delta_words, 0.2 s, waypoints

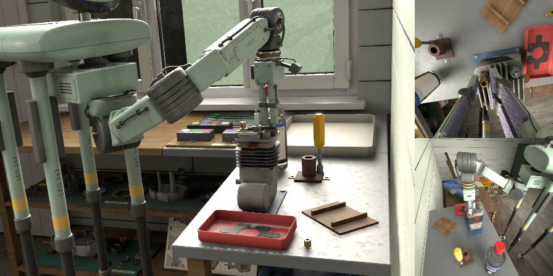R 148 302 1300, 0 100 0, -49 0 -87, 20. Base. Camera 536, -2 26 97, 100 8 0

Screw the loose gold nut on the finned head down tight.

R away 2 ccw 28 B500500500
